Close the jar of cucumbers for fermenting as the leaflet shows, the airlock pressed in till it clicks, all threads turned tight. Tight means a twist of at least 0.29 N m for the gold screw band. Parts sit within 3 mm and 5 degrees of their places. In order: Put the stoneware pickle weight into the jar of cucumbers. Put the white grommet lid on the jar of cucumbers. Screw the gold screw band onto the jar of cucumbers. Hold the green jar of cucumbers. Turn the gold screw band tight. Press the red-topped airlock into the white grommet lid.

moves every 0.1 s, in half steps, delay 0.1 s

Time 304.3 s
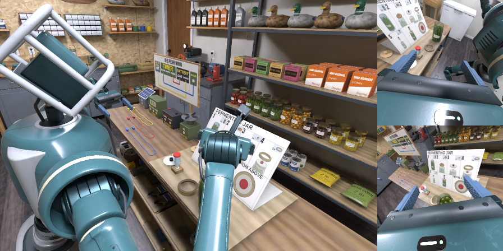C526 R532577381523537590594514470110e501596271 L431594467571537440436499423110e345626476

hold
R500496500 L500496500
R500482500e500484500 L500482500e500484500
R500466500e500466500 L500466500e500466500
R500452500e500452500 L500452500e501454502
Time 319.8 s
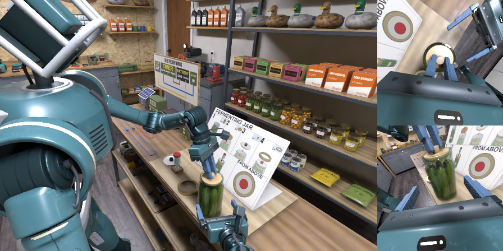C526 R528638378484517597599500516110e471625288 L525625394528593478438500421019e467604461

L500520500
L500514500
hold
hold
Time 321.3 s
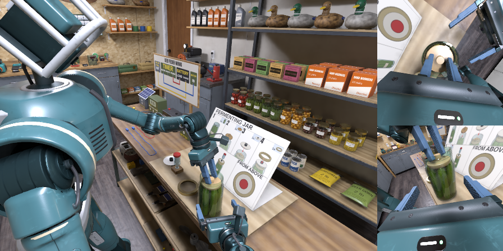C526 R528638378484517597599500516110e471625288 L525627394529593478439500421032e466604461

L479448526501486502500
L466462550501484502510e490476546
L451490571501482502500e466476578
L440514586501482502500
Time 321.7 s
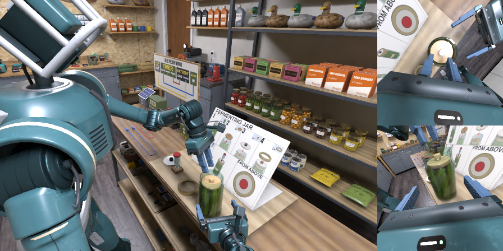C526 R528638378484517597599500516110e471624288 L520618401530594482448500415039e464599470

L433526591501482502500
L433526591502482503500
L434524592502482503500
L434524592501480504500
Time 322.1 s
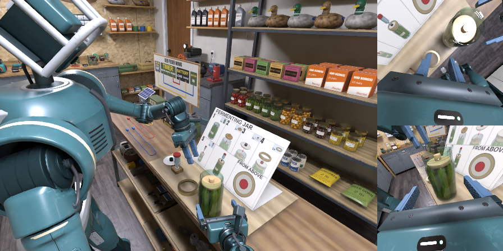C526 R528638378484517597599500516110e471624288 L506622420531594486459500409042e447600486

L434526592499478503500
L435528590501478502500
L435534590502482503500
L437538588502484503500e383464545
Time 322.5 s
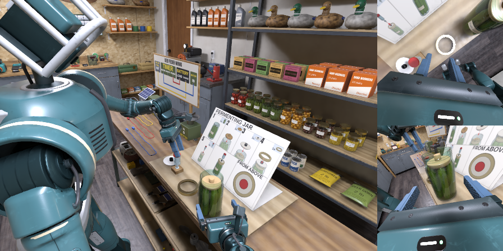C526 R528638378484517597599500516110e471624288 L493628439531595491474500403042e424596499

L438544587501484502500e382454536
L442550585501484502500
L454554589501484502500
L469556591501482502500
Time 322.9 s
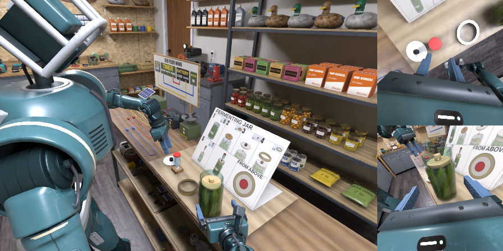C526 R528638378484517597599500516110e471624288 L480638457530595495485500401042e402584505

L489560592501480502500
L504562577499482503500
L512558547499488503500
L511544519501492502500
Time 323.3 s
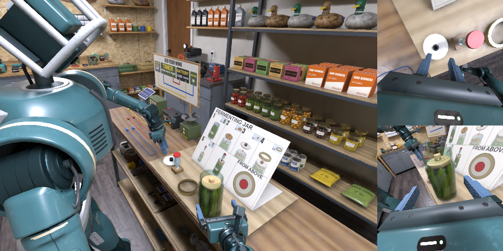C526 R528638378484517597599500516110e471624288 L479651474529596499498499400042e397581506

L505524504
hold
hold
L511512498
